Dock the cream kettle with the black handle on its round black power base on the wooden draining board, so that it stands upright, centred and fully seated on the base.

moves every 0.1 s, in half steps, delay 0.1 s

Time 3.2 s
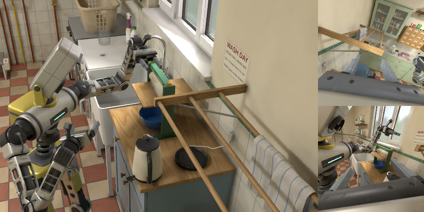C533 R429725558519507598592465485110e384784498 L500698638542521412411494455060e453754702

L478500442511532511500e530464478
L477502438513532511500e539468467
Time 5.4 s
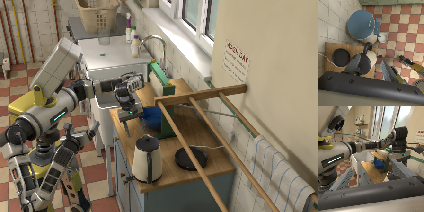C533 R429725558519507598592465485110e384784498 L483754580528594482405524479060e477728658

L527568490533492490500e500482448
L527570492535492493500e498486442
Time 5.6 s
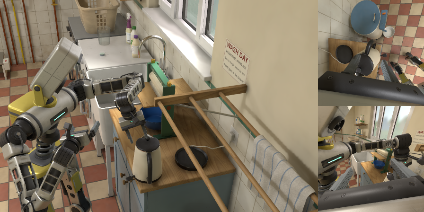C533 R429725558519507598592465485110e384784498 L486762579532595495407530479060e477725653

L529568492533492492500e495486437
L529562494531494492500e494496441
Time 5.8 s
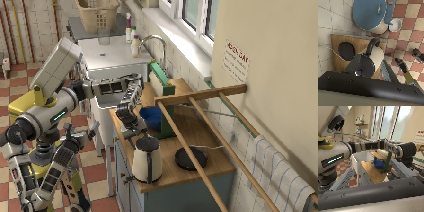C533 R429725558519507598592465485110e384784499 L490771578535593512409536481060e476723643

L524552496527494492500e494506443
L518542497520496496500e493502453
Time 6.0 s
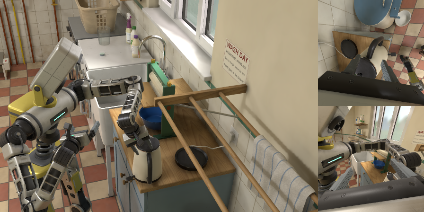C533 R429725558519507598592465485110e384784498 L492776578536591520410540483060e476723640

L512530497514498497500e493494465
L506516498508498497500e495496482
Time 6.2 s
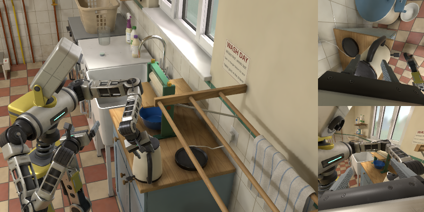C533 R430725558519507598592465485110e384784498 L494781577538588528411543485060e475723633

L502506498e498500494
L502500500500500500500e500500500
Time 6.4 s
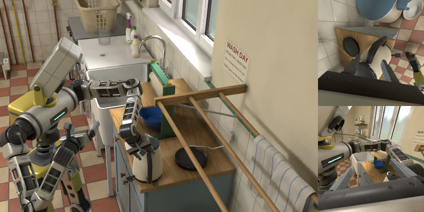C533 R429725558519507598592465485110e384784499 L494782577538587530411544485060e475723632

L500500500e500500500
Le500500500
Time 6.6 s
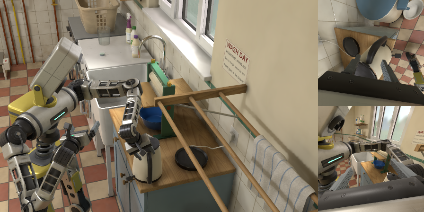C533 R429725558519507598592465485110e384784499 L494782577538588530411544485060e475723632

hold
L502502500
L509518509
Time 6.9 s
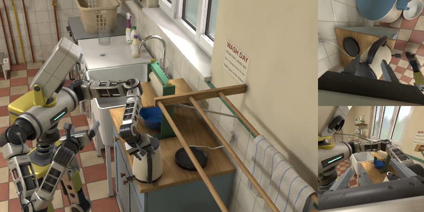C533 R429725558519507598592465485110e384784499 L494782577538588529411544485060e475723632

L519540517
L522552522
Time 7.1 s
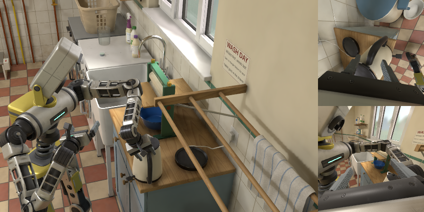C533 R429725558519507598592465485110e384784499 L496784578538588530411544485060e475724633

L525554520
L519544515
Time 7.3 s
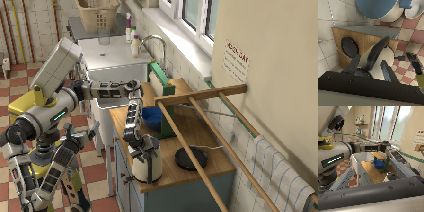C533 R429725558519507598592465485110e384784498 L499792581538588530411544485060e476728635

L513530511
L508514505
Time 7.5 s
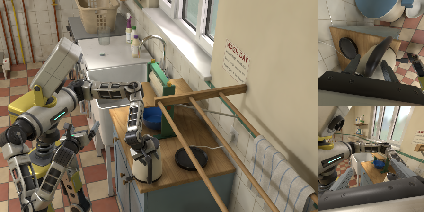C533 R430725558519507598592465485110e384784498 L501795582538588530411544485060e476730636

hold
hold
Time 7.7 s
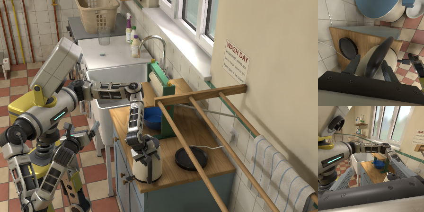C533 R429725558519507598592465485110e384784498 L501796582538588530411544485060e476730636

L498500500500500500460
L498500500500500500460
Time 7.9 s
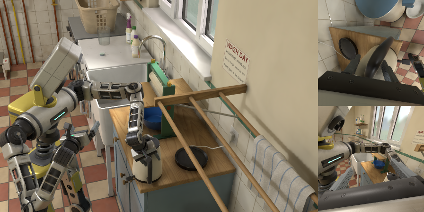C533 R429725558519507598592465485110e384784499 L501796582538588530411544485059e476730636

L500500500500500500460
L500502502500500500490
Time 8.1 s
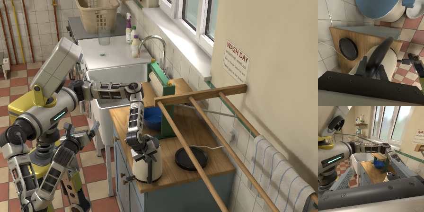C533 R429725558519507598592465485110e384784499 L501796582538588529411544485024e476730636

L500500502500500500490
L498492502500500500490
L498480504
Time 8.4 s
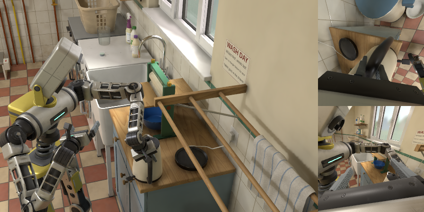C533 R429725558519507598592465485110e384784499 L501796582538588529411544485024e476730636

L495464512
L493452517
